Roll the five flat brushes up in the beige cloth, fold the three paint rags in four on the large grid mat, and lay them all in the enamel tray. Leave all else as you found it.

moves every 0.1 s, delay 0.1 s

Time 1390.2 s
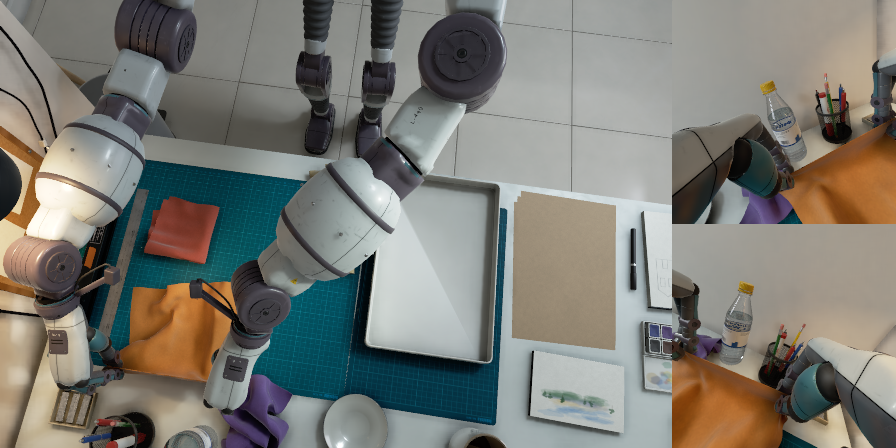C573 R397740253519596481488483402000t521548654i531564655m506560654e418692397 L446738246476596487514516598000t524453654i531436655m506441654e542652353

R497486500 L504487498
R497482500 L504482498e509487495
R498482501 L504483498
R497482501 L504484498
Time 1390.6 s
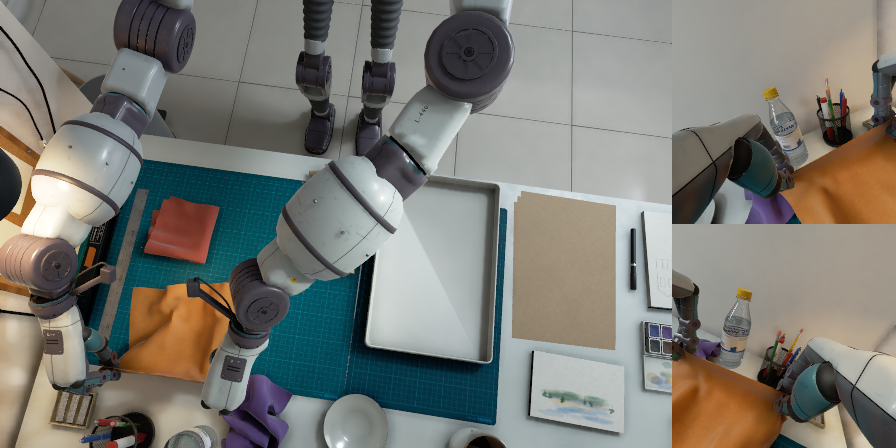C573 R397735252519596481488483402000t521548654i531564655m506560654e418691397 L446734246476596487514516598000t524453654i531436655m506441654e544649352

R497483501 L504485498
R497484500 L503485498
R497484500 L504486499
R497486501501500500500 L504488500501500499500
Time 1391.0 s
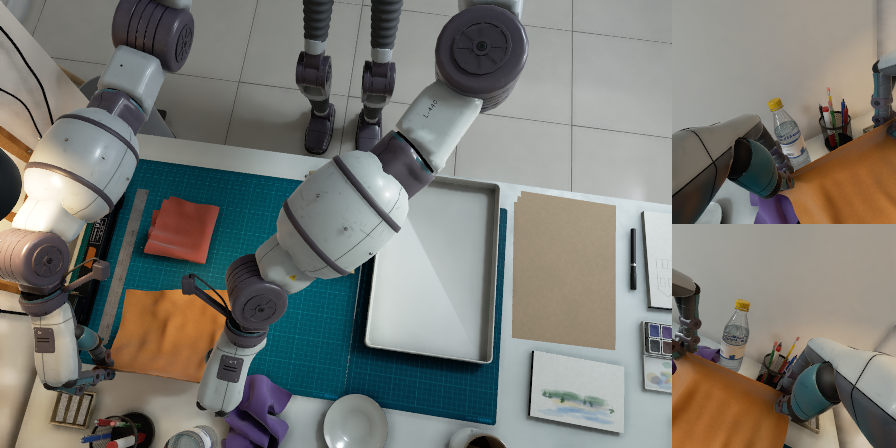C573 R397729253519596481488483402000t521548654i531564655m506560654e417691397 L446727245477596487514517598000t524453654i531436655m506441654e547645351

R497486502502500500500 L504487499
R497486502 L503487499501500500500
R497486502501500500500 L503487499501500500500e505489497
R497486501501500500500 L504488499502500499500
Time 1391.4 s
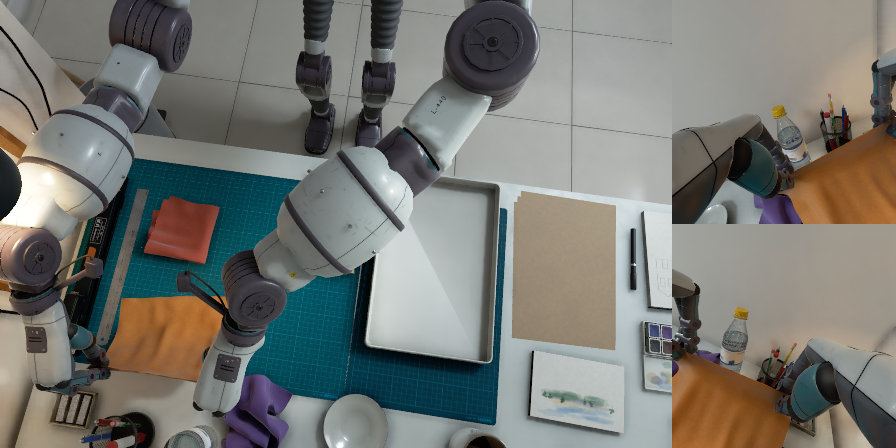C573 R397723253519597482488484402000t521548654i531564655m506560654e416690397 L446722246477597488515515598000t524453654i531436655m506441654e549643350

R497486501502500500500 L504488499
R496491501 L503492499
hold
hold
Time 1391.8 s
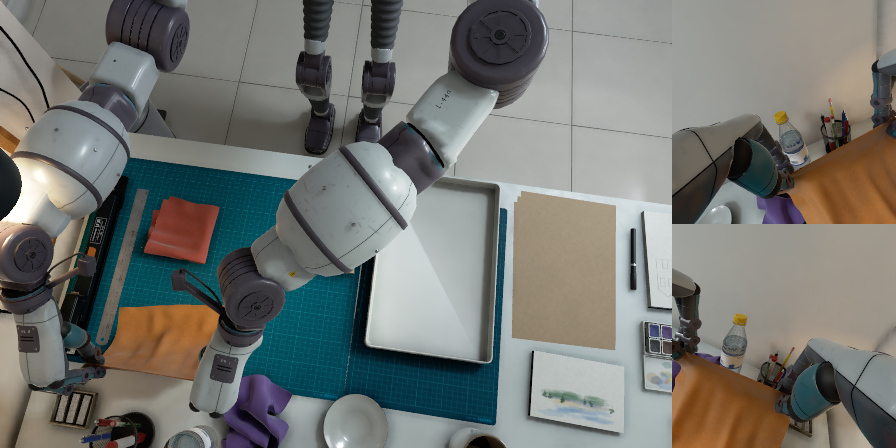C573 R397719254519597484488486402000t521548654i531564655m506560654e416688396 L446718246477597490515513598000t524453654i531436655m506441654e549639349

R497498500
hold
hold
hold
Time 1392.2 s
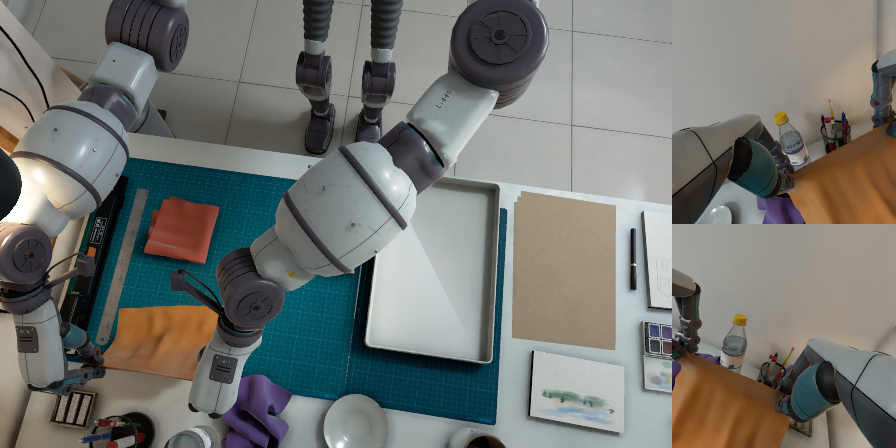C573 R397719254519597484488487402000t521548654i531564655m506560654e416688396 L446717246477597490515513598000t524453654i531436655m506441654e549639349

hold
R499492507 L505493505
R501485514 L506485512
R502480518 L507479515
R502480519e500511510 L507479516
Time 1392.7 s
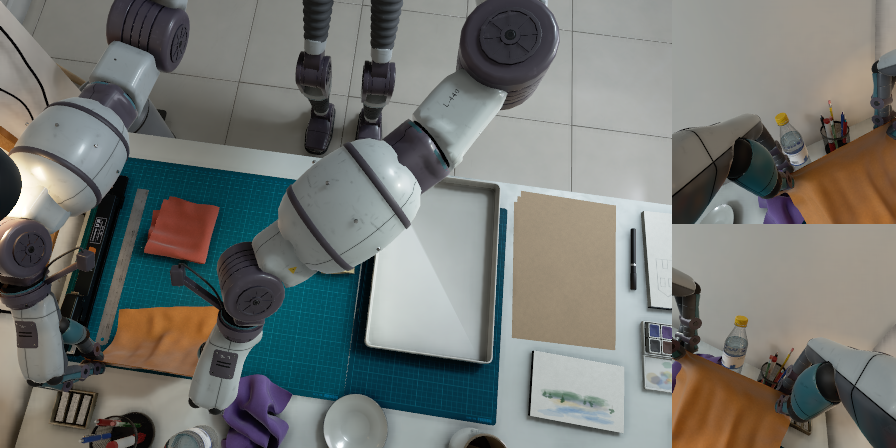C573 R398717255519597484488487402000t521548654i531564655m506560654e415690398 L446716248477597490515513598000t524453654i531436655m506441654e553637348

R502482518 L506480515e520485496
R502483517500499499500 L505481515e519485497
R502482517 L505480515e518486498
R502481517 L505479515e518487499
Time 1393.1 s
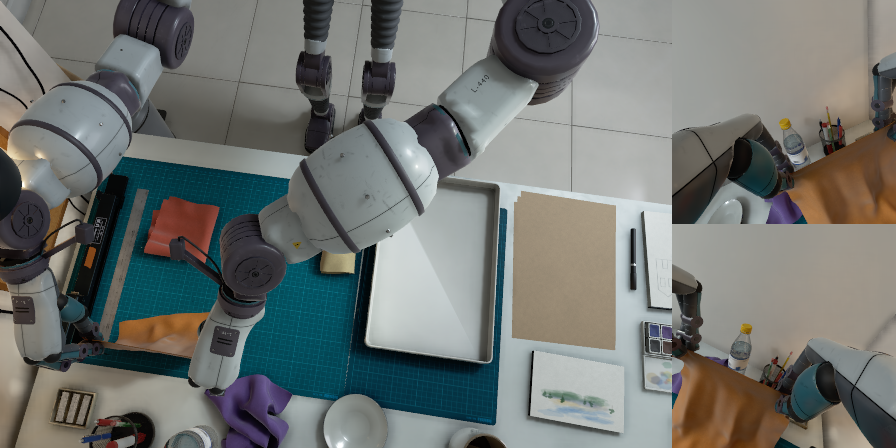C573 R400709263519597484488486402000t521548654i531563655m506560654e415695402 L448706256477597490514514598000t524453654i531436655m506441654e561632347

R503482518 L505479516e516487499
R503483519 L505481516e516488499
R503485520 L505483518e517490500
R500500500500500500500 L500501499500500500500e499501500
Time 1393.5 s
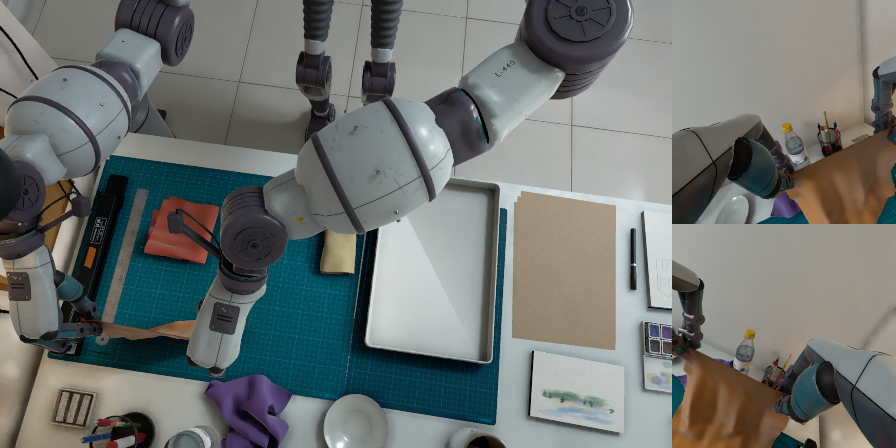C573 R401702270519597484489486402000t521548654i531563655m506560654e414698406 L450698263478597490514514598000t523453654i530436655m506441654e568627346

hold
hold
L501498499
hold
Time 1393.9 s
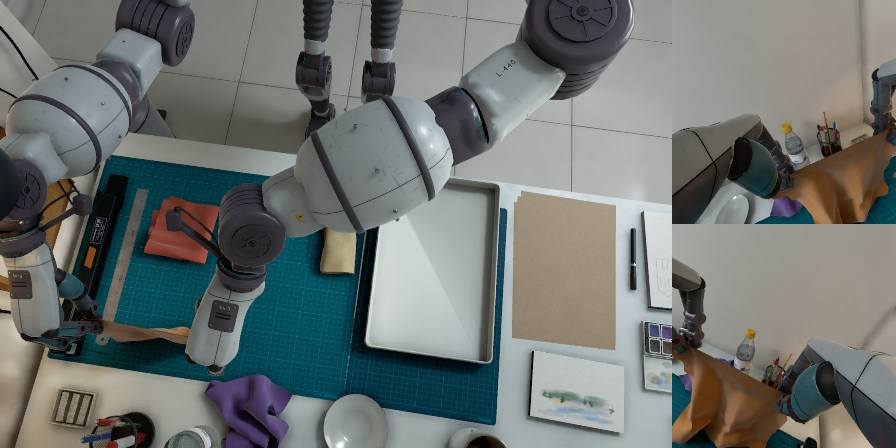C573 R401702270519597484489486402000t521548654i531563655m506560654e415698406 L449698262478597490514514598000t523453654i530436655m506441654e567627346

hold
hold
hold
hold
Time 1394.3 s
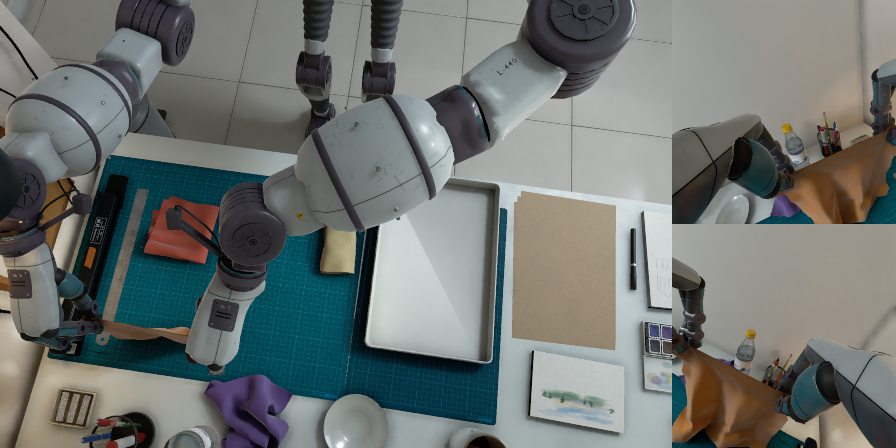C573 R401702270519597484489486402000t521548654i531563655m506560654e415698406 L449698263478597490514514598000t523453654i530436655m506441654e568627346

hold
hold
hold
hold
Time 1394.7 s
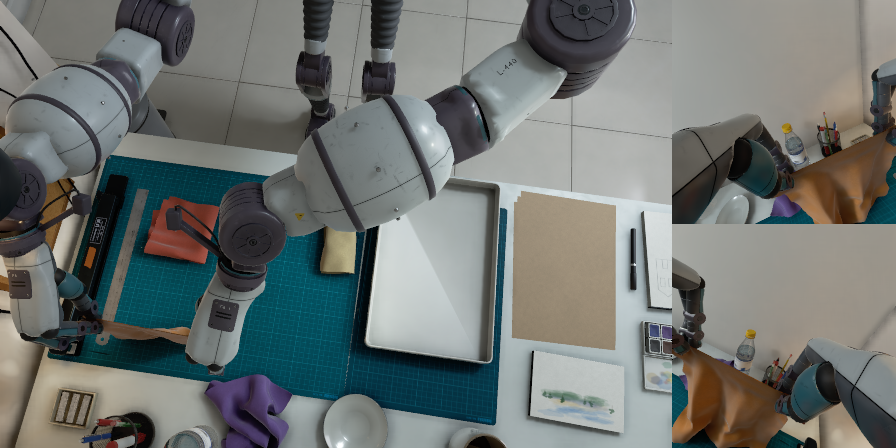C573 R401702270519597484489486402000t521548654i531563655m506560654e415698406 L449698263478597490514514598000t523453654i530436655m506441654e568627346

hold
hold
R500501502495500501500 L502502501495500501500
R500502504490500501500 L502503503490500501500
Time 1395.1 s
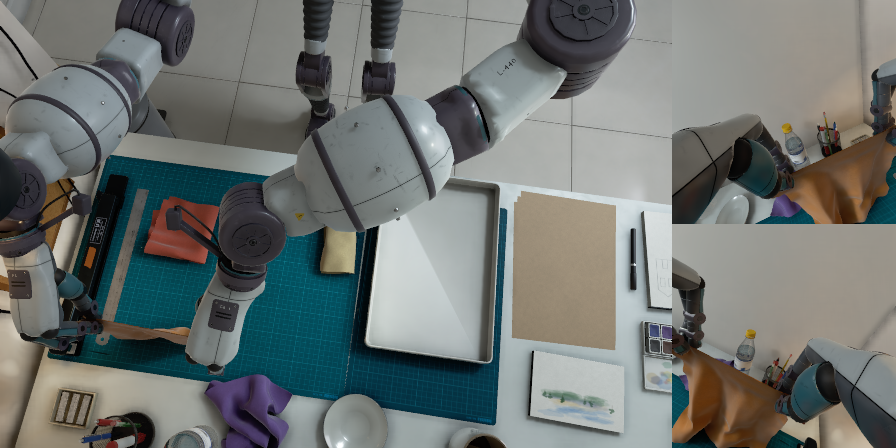C573 R401702270519597484489486402000t521548654i531563655m506560654e415698406 L449698263478597490514514598000t523453654i530436655m506441654e568627346

R501504506488500501500 L503505505488500502500
R501502506488500501500 L502503505487501502500
R501504505488500502500 L503504504487501502500i499512496e511513503
R500505505488500502500 L503506504488500502500e509514503
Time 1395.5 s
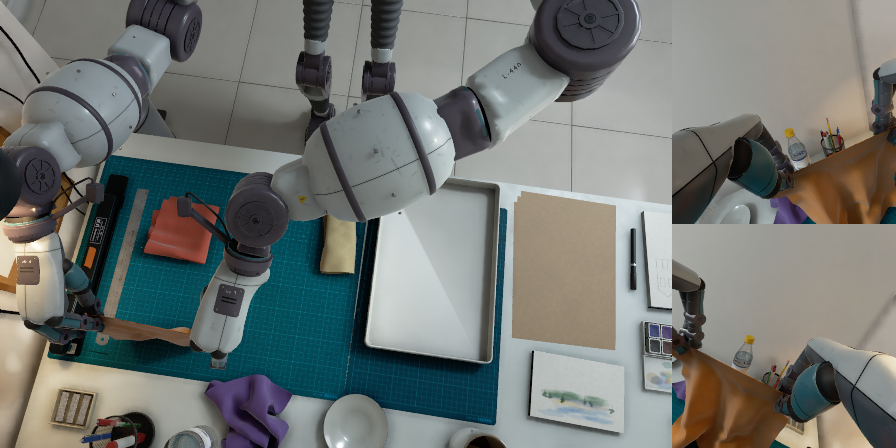C573 R402703271518594470489471405000t521548654i531563655m506560654e417705414 L450699264475594475514529595000t523453654i530436655m506441654e572631347

R500505505488500501500 L502505504488500502500
R500503506488500501500 L502504506488500502500
R501498512491500501500 L503499512491500501500
R502493519495500501500 L505492518495500501500
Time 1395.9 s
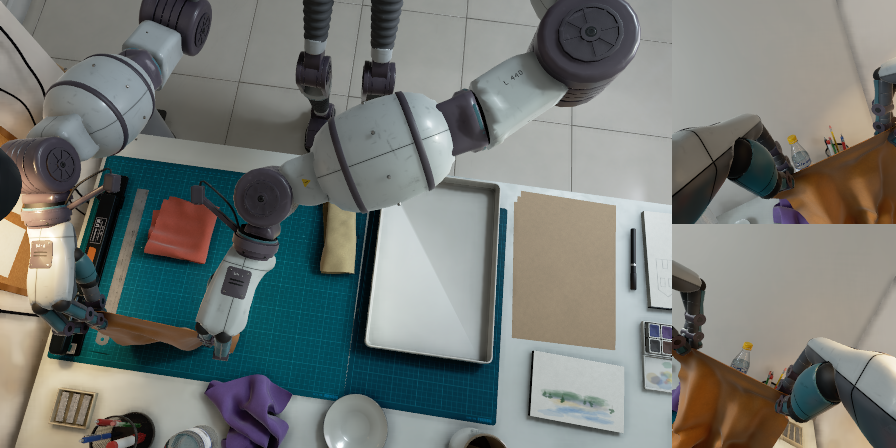C573 R402705273516588455490456411000t521548654i531563655m506560654e419712422 L450700265473588460513544589000t523453654i531437655m506441654e575637348

R503489523497500500500 L505488521497500501500e514496502
R503490523498500500500 L505490523498500500500e513495501
R503490523498500500500 L505490523498500500500e512496501
R503491523 L504490522498500500500e512498502
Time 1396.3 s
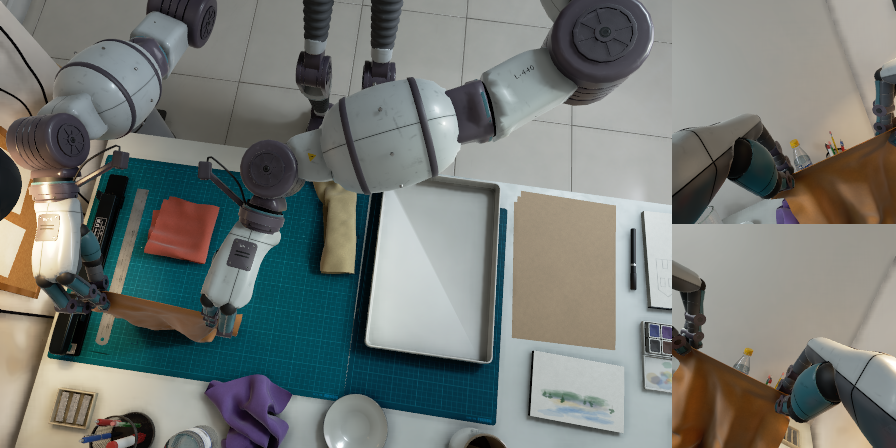C573 R404701280515585450490451413000t521547654i531563655m506560654e420716430 L452697272472585456513549586000t523453654i531437655m506441654e580637349

R503489522498500500500 L504489522498501500500e511497502
R502489522 L504488522498500500500e511497501
R503490523498499500500 L505489523498500500500e510498501
R503490522 L504489522e509498501
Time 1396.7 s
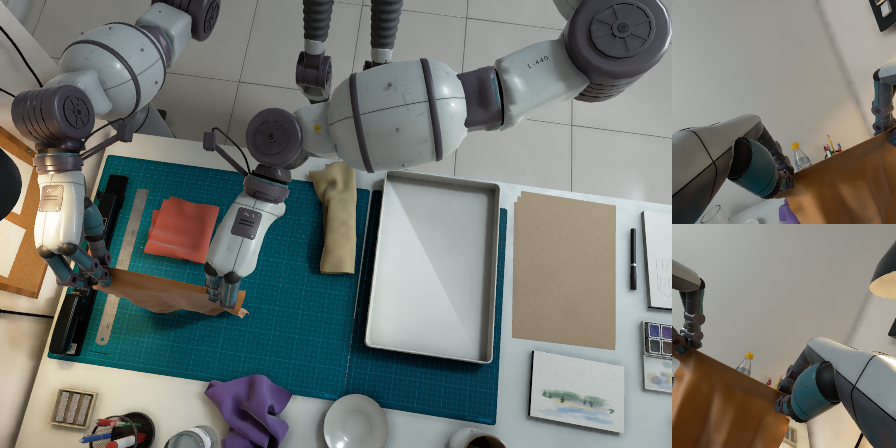C573 R405697290515584447490448415000t521547654i531563655m506560654e421719437 L454692283472584453513552585000t523453654i531437655m506441654e585636350

R502492520500500500500 L503491519e507496501
R502497517502500500500 L503497516502500500500e505497501
R502499515503500500500 L503500514503500499500
R501499515503500500500 L502498514503500499500
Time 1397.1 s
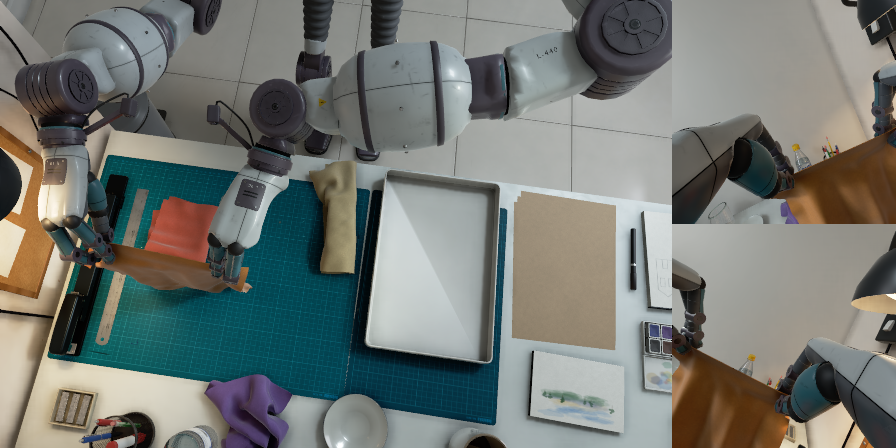C573 R407694298515584447490448415000t521547654i530563655m506560654e421722442 L455689291472584453513552585000t523453654i531437655m506441654e588636350

R501499516503500500500 L502499515503500499500
R501498516503500499500 L502498515503500500500
R502497515503500499500 L503498514503500500500e503495500
R502499515504499500500 L503499514503500499500
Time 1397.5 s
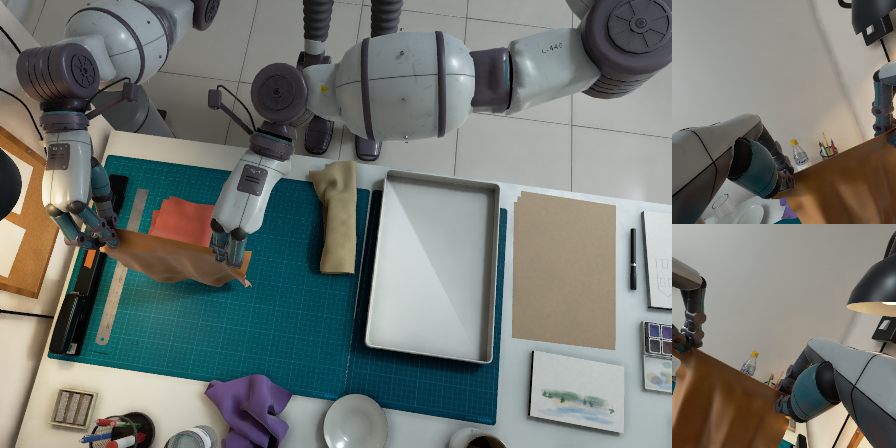C573 R407693304515585450490451413000t521547654i531563655m506560654e420722446 L456688297472586456513548587000t523453654i531437655m506441654e589635351

R502499515504499500500e499501505 L503499514503500499500
R501500514503500500500 L502500514503500499500
R500502506503500499500 L501502506503500500500
R499505498503500499500 L500505497503500500500
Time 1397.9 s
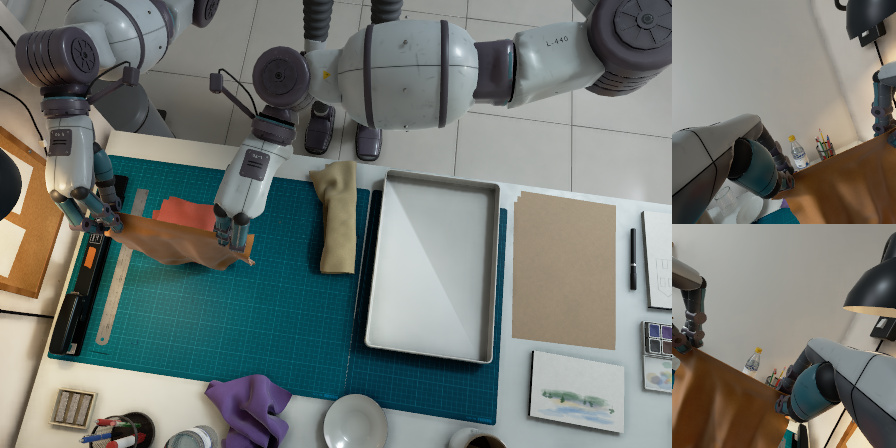C573 R408693311515588454490455411000t521547654i531563655m506560654e420723448 L457688303473587460513545588000t523453654i531437655m506441654e590634351

R498507493503500500500 L499508491503500499500
R498508492503500500500 L499508491503500499500
L500505494
hold
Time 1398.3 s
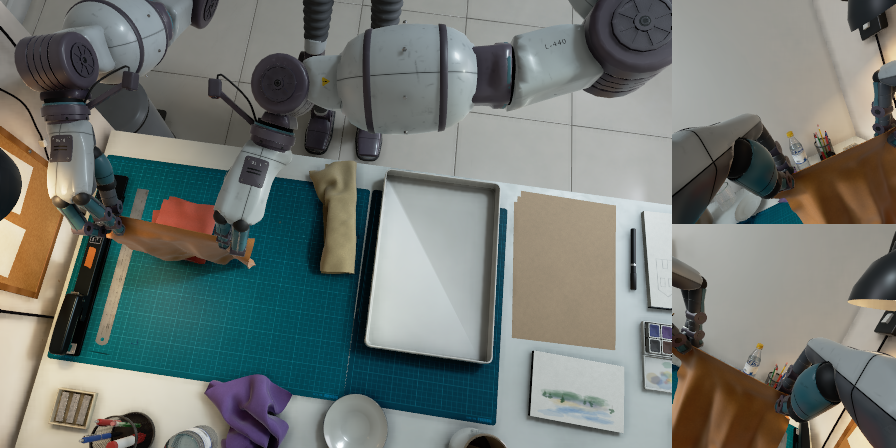C573 R408696309516589458490459409000t521547654i531563655m506560654e419722447 L456691302474589463514541590000t523453654i531437655m506441654e589635351

hold
hold
hold
R499501499 L500500499
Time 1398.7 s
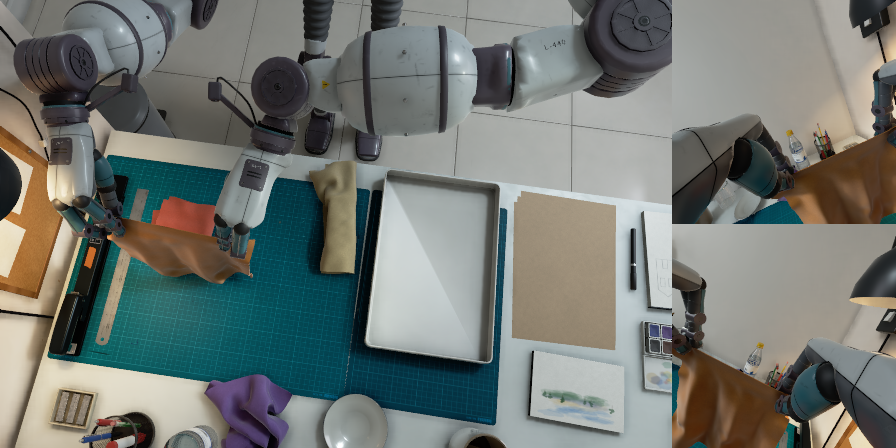C573 R408696309516589458490459409000t521547654i531563655m506560654e419722446 L456691301474589464514540590000t523453654i531437655m506441654e589635351

R499502498 L500501498
R499504496501500500500 L500503496501500500500
R499506495502500500500 L499506493502500500500e498498499
R498507493502500500500 L499507491502500500500
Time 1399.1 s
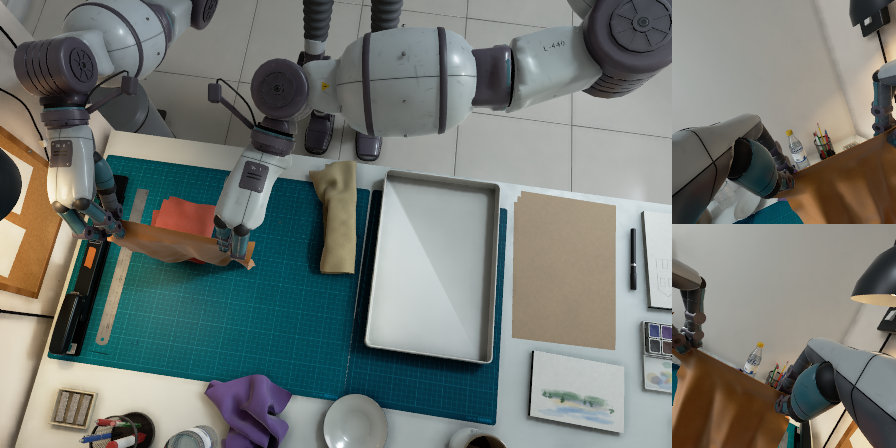C573 R408696308516589458490460409000t521548654i531563655m506560654e419722446 L456692301474590464514540590000t523453654i531437655m506441654e589635351

R497507492502500500500 L499507490502500500500
R497507490502500500500 L499508489
R498506488 L498507487501500500500
R497507487501500500500 L498507486
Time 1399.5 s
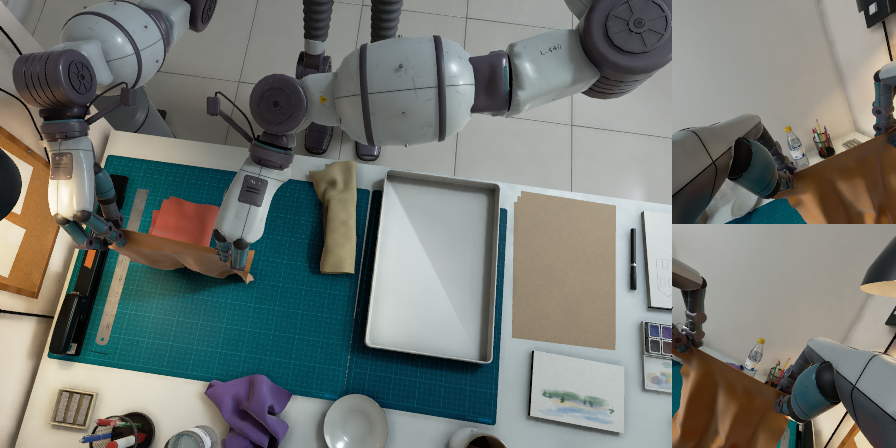C573 R407700305516591461490463408000t521548654i531563655m506560654e418721443 L456695297474591467514537592000t523453654i531437655m506441654e588635350

R497507487 L499507486501500500500
R497507487501500500500 L499507486e496499499
R498507488 L499507486501500500500
R497507488501500500500 L498506486
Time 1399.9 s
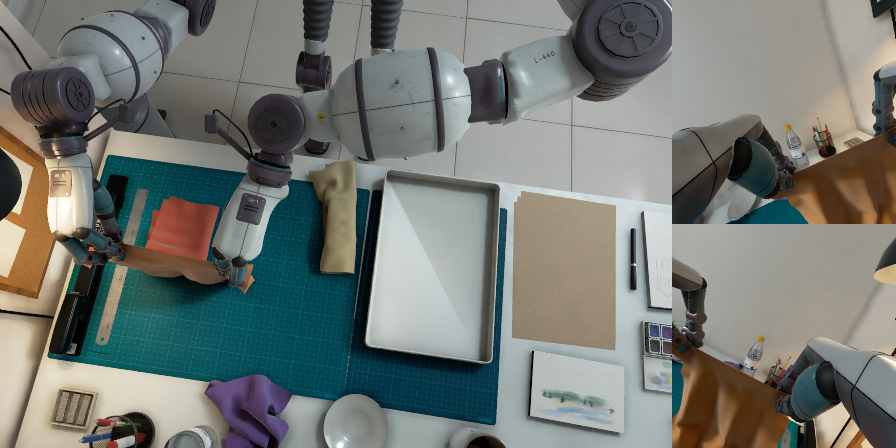C573 R407703300517591463490464407000t521548654i531563655m506560654e418720439 L455698292474591468514536592000t523453654i531437655m506441654e586636350

R497507488 L499507486
R497506487 L499507485501500500500
R497506487501501500500 L499508486
R497507487502501500500 L498507485502500499500e493499498
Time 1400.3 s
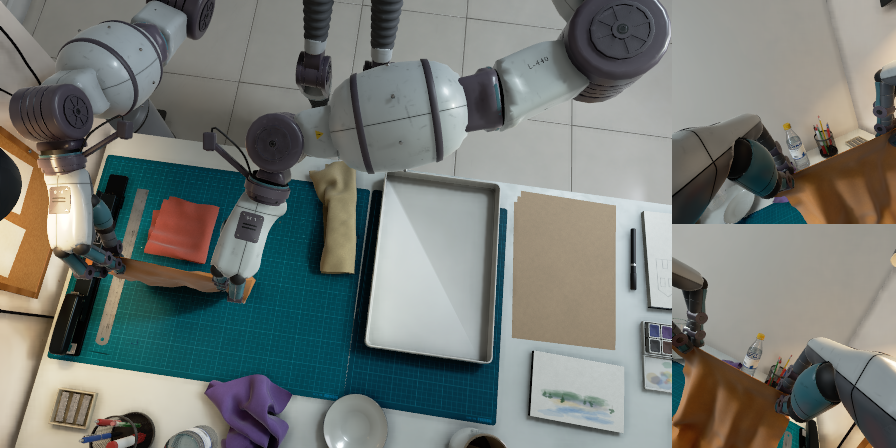C573 R406705294517592464490465407000t521548654i531563655m506560654e418718436 L454701286474592470514535593000t523453654i531437655m506441654e584637350

R497507486503500500500 L498507485502500499500e493497498
R497506486503500500500 L499506485502500500500e493497498
R497506486503500500500 L499507485503500500500
R497506486502500500500 L499507485503500500500
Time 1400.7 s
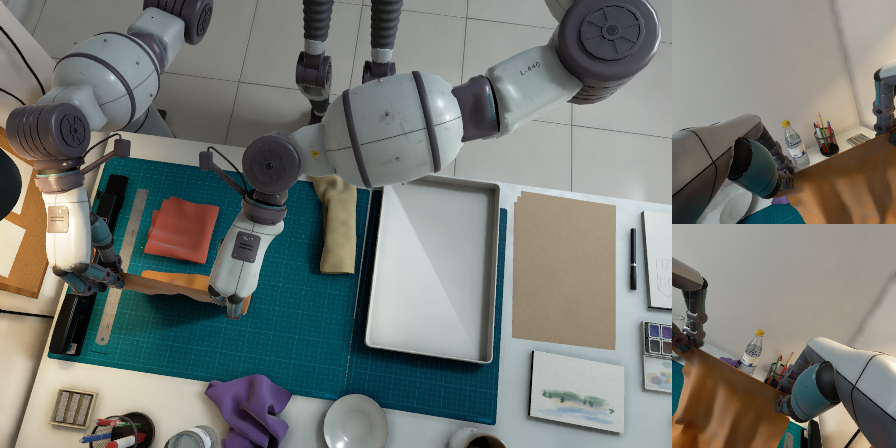C573 R405708290517593467489468406000t521548654i531563655m506560654e418716431 L453704281475593472514532594000t523453654i531437655m506441654e581637349

R497506486502500500500 L498506485503500499500
R497506487503500500500 L499507485502500499500
R497506486503500500500 L499506484502500500500
R496506486503500500500 L499507485503500500500
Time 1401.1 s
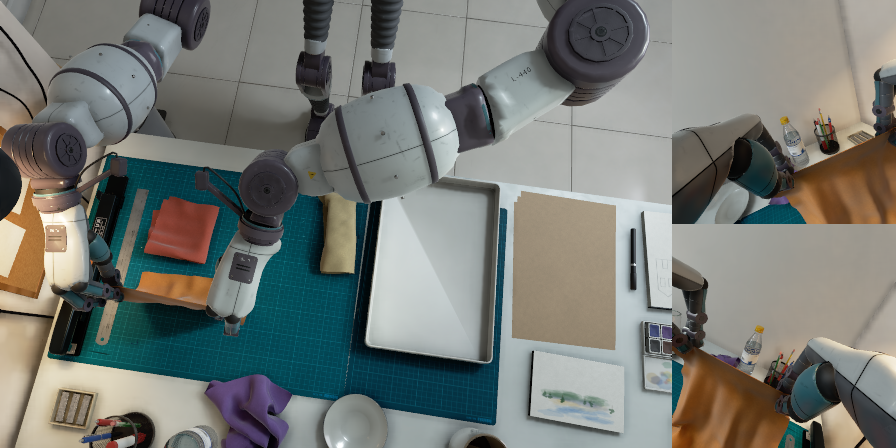C573 R405711284517594470489472405000t521548654i531563655m506560654e417713425 L452706276476594476514528595000t523453654i531437655m506441654e577637349

R497506486503500499500 L499507485503500500500
R497506488503500499500 L499506486503500499500e490496498
R497506488503500500500 L499506487503500499500e490496498
R497505488503500500500 L499505487503500499500e490497499
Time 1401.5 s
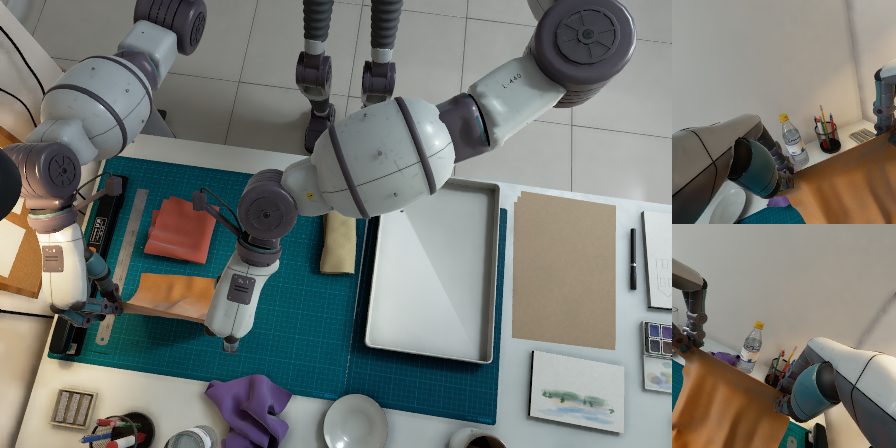C573 R404714278519595476489477403000t521548654i531563655m506560654e417709420 L452710269476595481515523596000t523453654i531437655m506441654e574637348

R497505488504501500500 L499506487504500500500e490499499
R497505489504501500500 L500506487504500500500
R497506489504500500500 L500506487504500499500
R497505488504500500500 L499506487503500499500
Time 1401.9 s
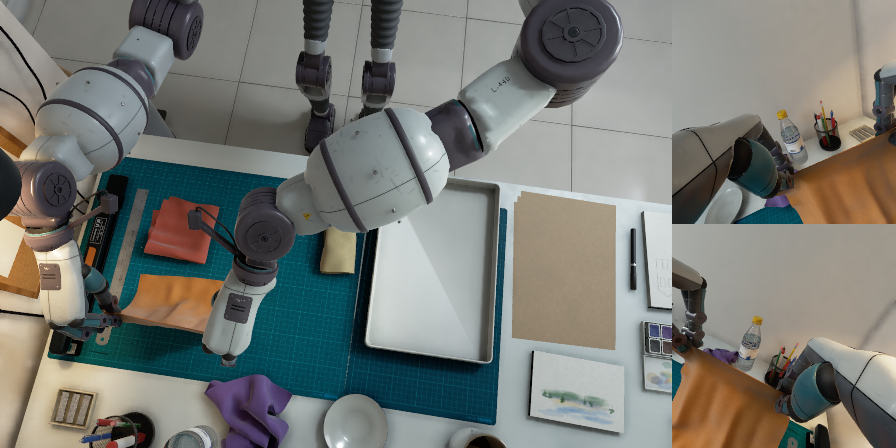C573 R403716274519596481489483402000t521548654i531563655m506560654e416706414 L451712265476596486515518597000t523453654i531437655m506441654e569637348

R497505488504500500500 L499505487503500499500
R497506489503500499500 L500506487504500499500
R497505490503500499500 L500504488503500500500
R498502494 L501502492
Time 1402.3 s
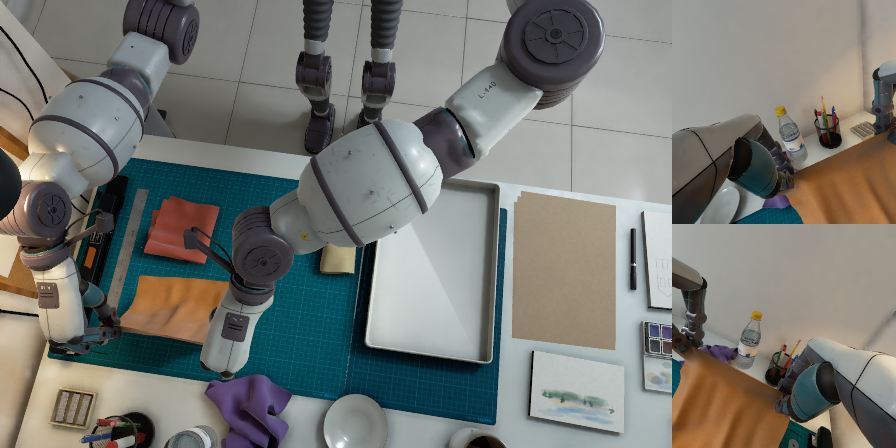C573 R402719269519597486489488401000t521548654i531564655m506560654e416701408 L450715260478597492515512598000t523453654i531437655m506441654e564637347

hold
hold
hold
L501500499
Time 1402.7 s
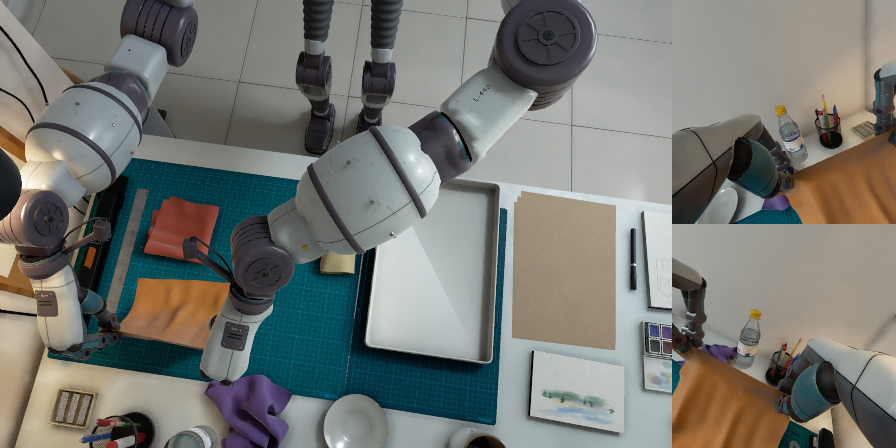C573 R402720268520597488489490401000t521548654i531564655m506560654e416700407 L450716258477597493515511598000t523453654i531437655m506441654e563637347

hold
R499501498 L501502498
R498505495501500500500 L501505494501500499500
R497508492 L500508491
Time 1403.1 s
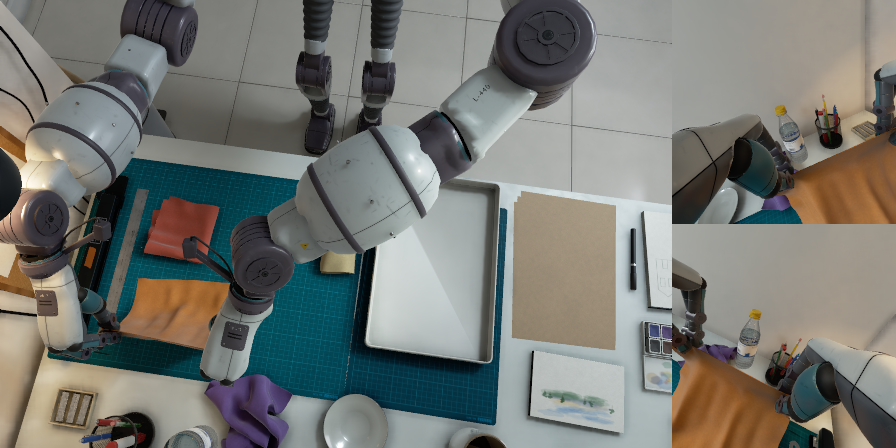C573 R402720267520597487489490401000t521548654i531564655m506560654e416700406 L450716258477597493515511598000t523453654i531437655m506441654e562638347

R497510490502500500500 L499510489502500500500e487502501
R497511489 L500512488
R497510489501500500500 L500511488501500500500
R497511491501500500500 L500511490501500499500
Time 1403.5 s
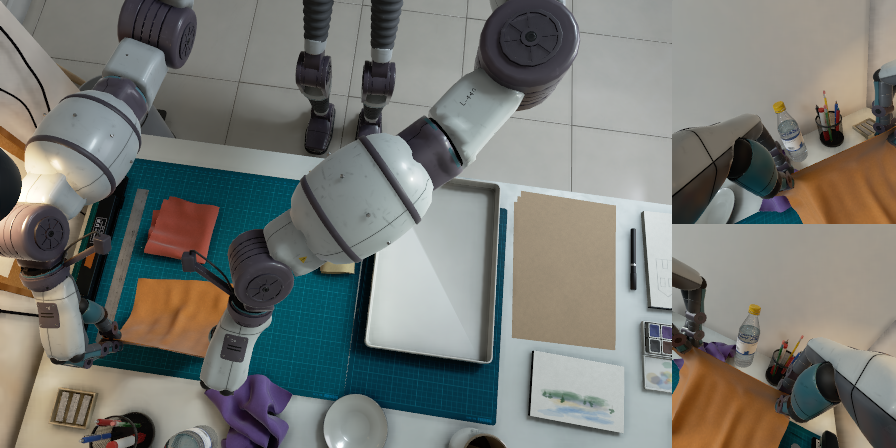C573 R402723264520597490489492401000t521548654i531564655m506560654e417696403 L449719255478597495515508598000t523453654i531437655m506441654e557639348

R497510493 L501510492
R497509494 L500509493
R497510495 L501511494
R498511495 L501511494
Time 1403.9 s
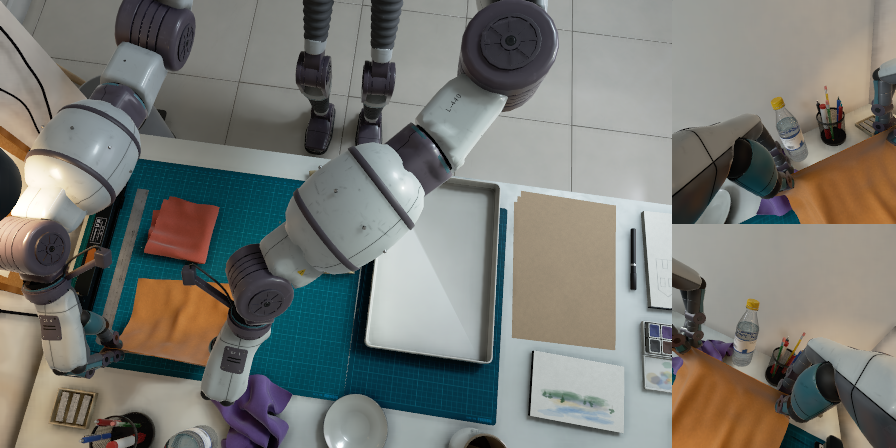C573 R401727261520597491489493401000t521548654i531564655m506560654e417694400 L449723252478598497516507599000t523453654i531437655m506441654e553641349

R498510495 L501511495
R498509496 L501510495
R498505497
L502501498
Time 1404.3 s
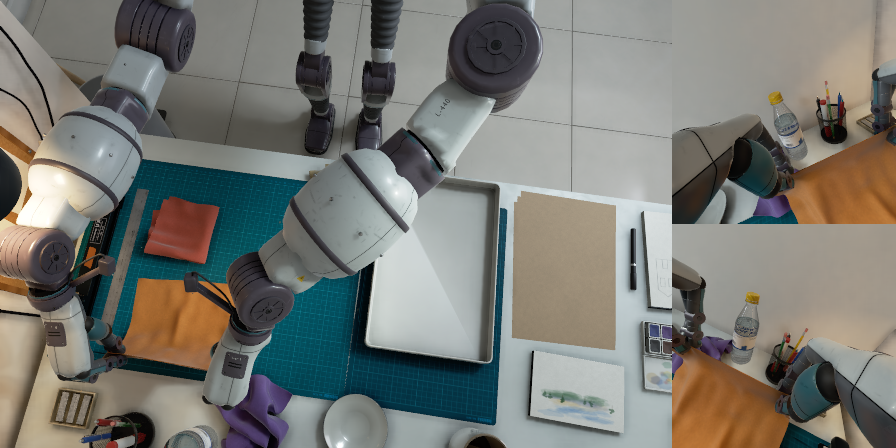C573 R401732258520597491489493401000t521548654i531564655m506560654e417693399 L448728250478598497515507599000t523453654i531437655m506441654e549645350

hold
hold
hold
hold
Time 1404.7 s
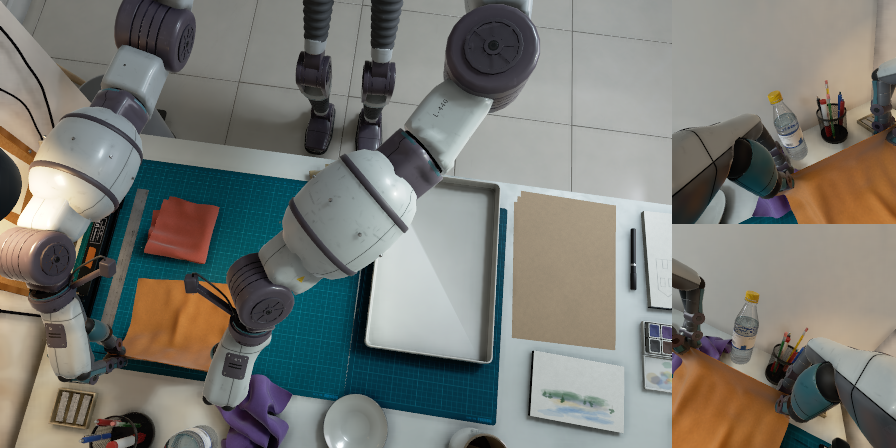C573 R401733258520597491489493401000t521548654i531564655m506560654e418692398 L448728250478598496515507599000t523453654i531437655m506441654e549645350

R497500504498499501500 L501501508498498500500
R495500509495499501500 L500502518495497500500e518498498
R494501512494499501500 L499502524493497501500e521499498
R494500512493498500500 L498501524493497501500
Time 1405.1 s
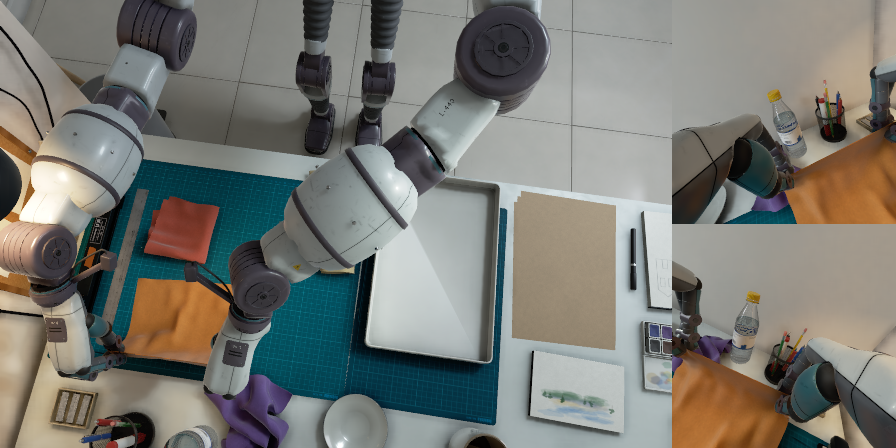C573 R400733259519597488490490401000t521548654i531564655m506560654e417695401 L448729253478597493513510599000t523453654i531437655m506441654e552645350

R494499511493498500500 L498501523494497501500
R495502512493498501500 L498503523494497500500
R497502515493499501500 L500504521493498500500
R499502519492500501500 L502504521492499500500e514508502
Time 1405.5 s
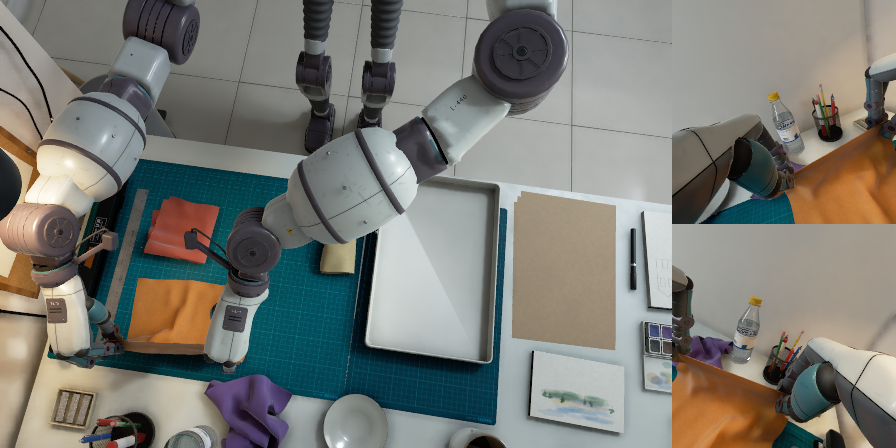C573 R398733264519596478493479403000t521548654i531563655m506560654e416701409 L447729263477596481508521597000t523453654i531437655m506441654e559647350

R500502520492500500500e506523528 L503504520492500501500e514508502
R501503521492500500500 L503503520492500501500e513509503
R501502520492500500500 L503503519492500500500e511511504
R501504520492500501500 L503505519492500500500e510512504
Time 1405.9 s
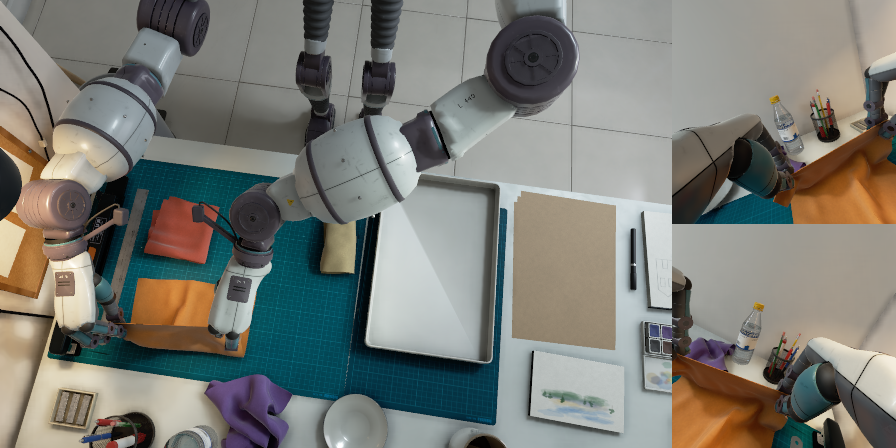C573 R399734272518593467492468406000t521548654i531563655m506560654e418710420 L447730271476593471507532594000t523453654i531437655m506441654e565650351

R500507519492500501500 L502508519492500501500e509513505
R500509519492500500500 L502510519492500501500
R500509519492500500500 L502511519492500500500
R500510519493500501500 L503512519493500500500
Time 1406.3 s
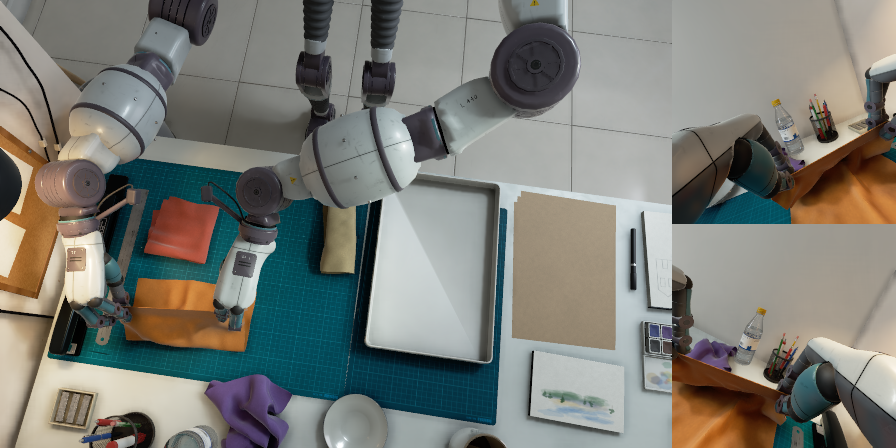C573 R399736278517589458493459409000t521548654i531563655m506560654e420717432 L448733278476589462507541591000t523453654i531438655m506441654e568656353

R500510519493500501500 L503512519493500500500
R500510519493499500500 L503512518492500500500e503513506
R500511517493499500500 L502513516493500501500
R499512514494500500500 L501513514494500501500
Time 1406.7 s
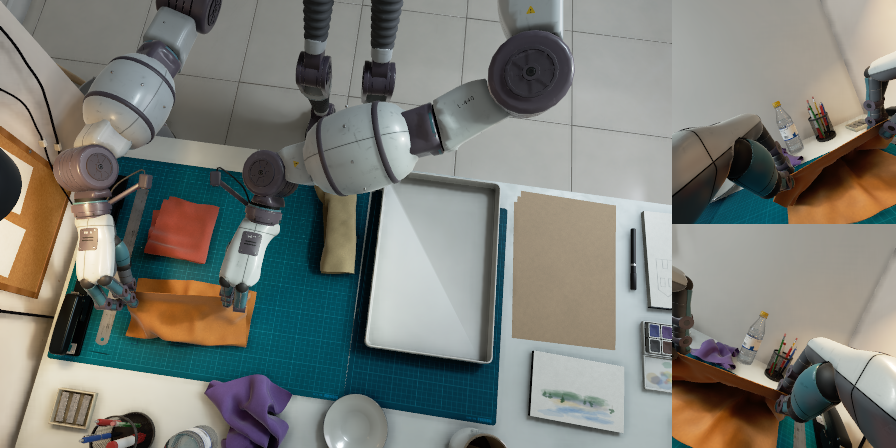C573 R400740287517584449493449414000t521547654i531563655m506560654e421722443 L449738286475584452507551585000t523453654i531438655m506441654e570662356

R500513513495500500500 L502514512495500500500
R500513513495500500500 L502514512495500500500
R500512513495500501500 L503513512495500500500e499511506
R500512512495500501500 L502514512495500500500e498510505
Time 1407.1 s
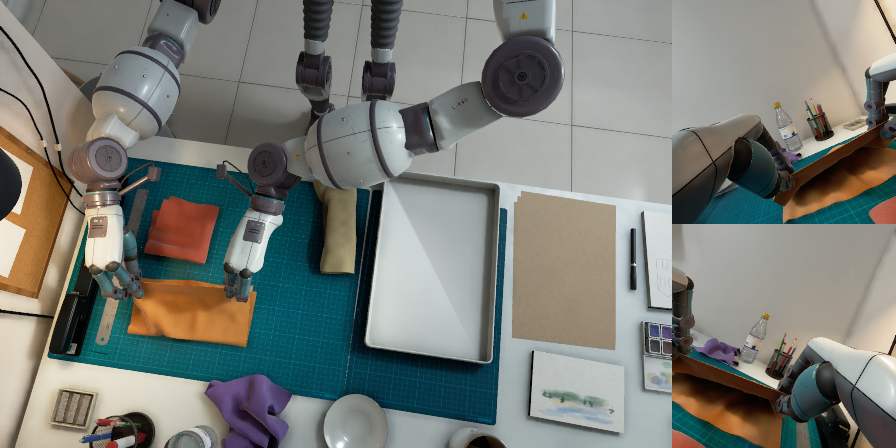C573 R400744291516581443494444418000t521547654i530563655m506560654e421724451 L449742290475581446507557582000t523453654i531438655m506441654e570668358

R500510510496500500500 L502512509496500500500
R499510507 L502512506498500500500
R499508505498500500500 L501510504498500500500
R499508505498500500500 L501511504498500500500
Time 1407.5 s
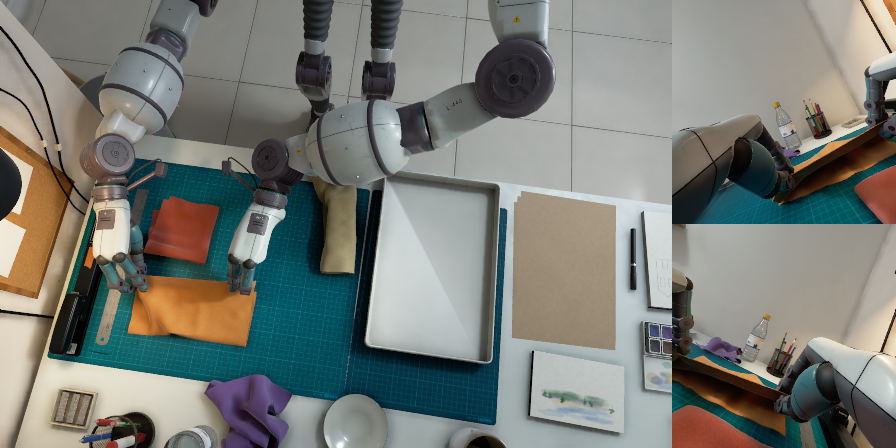C573 R401749295516578439494440421000t521547654i530563655m506560654e420726457 L449747294474578442506561579000t523453654i531438655m506441654e569672360

R499509505498500500500 L501511505498500500500
R498507504 L501509505
R499505503499500500500
hold
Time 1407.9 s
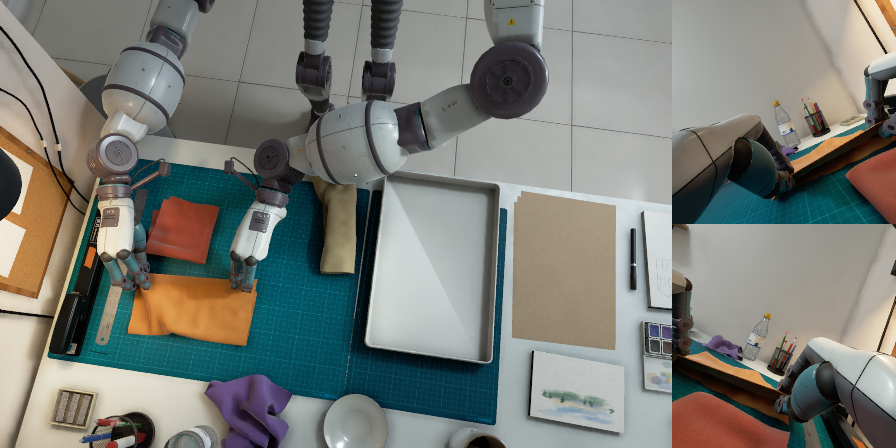C573 R401752297516576437494438422000t521547654i530563655m506560654e419726460 L449751296474576441506563578000t523453654i531438655m506441654e568675362

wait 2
L501501499
R499499499t501515496i499491497m500498499 Lt500487496i499507497m500500499
Rt501506498i499499499m500504500 L500500498t499494498i499495501m500495500
R499499498t500505499i499503500 L500500498t499495499
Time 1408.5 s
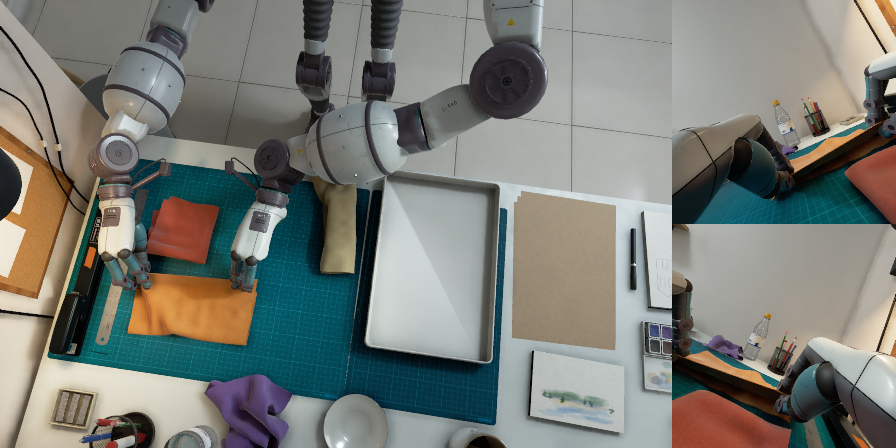C573 R401752297516576437494437422000t521547654i530563655m506560654e419726460 L450751296474576441506563578000t523453654i531438655m506441654e568675362

R499499498t500501499i500509501m500507500 L500500498t499499499i499494500m500492501
Rt501505499i500507501m500503501 L500500498t500496499m500496501
R500498499t501502498i500507498m500506500 L500500498t500499499i500491499m500495501e498497498
Rt501503499i500507499m500501500 Lt500498499i500496498m500499500
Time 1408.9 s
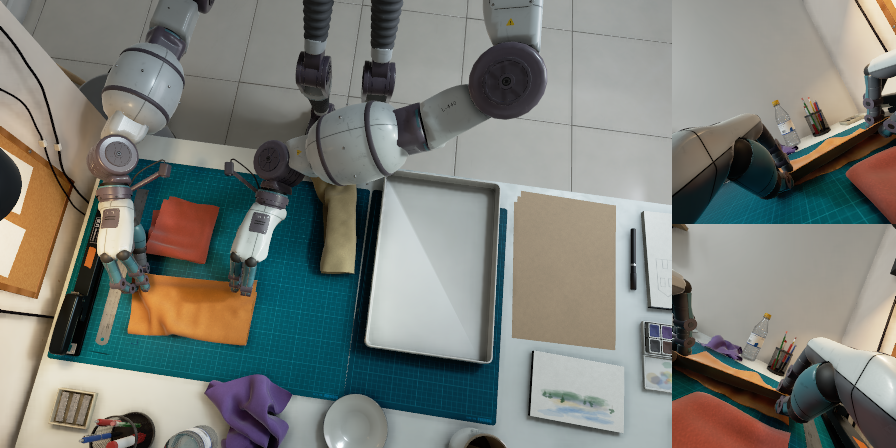C573 R401752296516576437494437422000t521548654i530566656m506567654e419726459 L450751295474576441506563578000t522452654i529432655m506433655e568675362

R501498503t501498499i500513499m500503500 L500499502t499503499i500496498m500496500
R502499508i500505499m500501500e505502507 L500500506i500501500m500498500
R502498511t500494500i500501499m500504500 L501499508t500506500i500498501m500495500
R502498512i500496500 L501499508
